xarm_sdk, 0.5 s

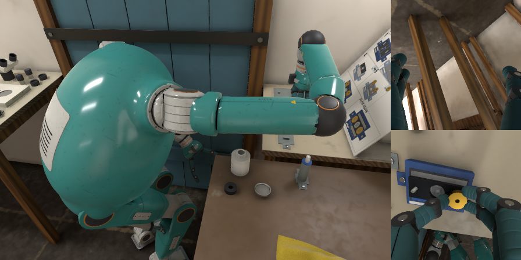R 549 -240 807, 1 1 -100, -50 -87 -1, 16, tips 0 -17 145, 12 16 146, -12 17 147. L 310 -29 457, 32 -62 -72, 92 2 40, 126, tips 0 75 145, 12 -74 147, -12 -74 147. Base. Camera -152 -727 1353, 39 67 -63, 84 -53 -5
right.set_servo_cartesian([548.6, -240.4, 806.6, -179.4, 0.0, -29.8])
right.set_gripper_position(111)
right.move_thumb(0.0, -17.0, 145.4)
right.move_index(11.5, 15.7, 145.9)
right.move_middle(-11.5, 17.3, 146.6)
left.set_servo_cartesian([310.0, -29.2, 457.5, 151.2, 34.8, 73.5])
left.set_gripper_position(850)
left.move_thumb(0.0, 75.1, 145.5)
left.move_index(11.5, -74.0, 146.6)
left.move_middle(-11.5, -74.1, 146.6)
base.move(0.0, 0.0, 0.0)

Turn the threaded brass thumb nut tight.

right.set_servo_cartesian([547.7, -241.2, 807.6, -179.6, 0.7, -98.0])
right.set_gripper_position(10)
right.move_thumb(0.0, -6.2, 141.4)
right.move_index(11.5, 10.4, 143.9)
right.move_middle(-11.5, 8.5, 143.9)
left.set_servo_cartesian([309.8, -29.2, 457.5, 151.2, 34.8, 73.5])
left.move_index(11.5, -74.1, 146.5)
